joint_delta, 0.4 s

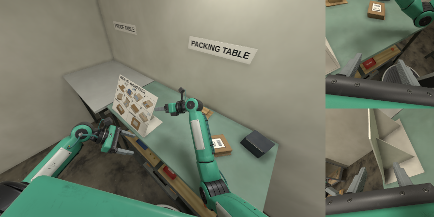R joints 29 -11 -19 93 47 -80 172, 617 134 1115, 21 86 -47, 73 -46 -50, 60. L joints -15 44 8 136 -92 73 -44, 381 223 1085, 23 -78 -58, -96 -28 1, 80. Torso joints 797. Base. Camera 135 19 1592, 71 15 -69, 21 -98 0

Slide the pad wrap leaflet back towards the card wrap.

R485504498490503517480500 L498499497497498497495500 T519 B500500500
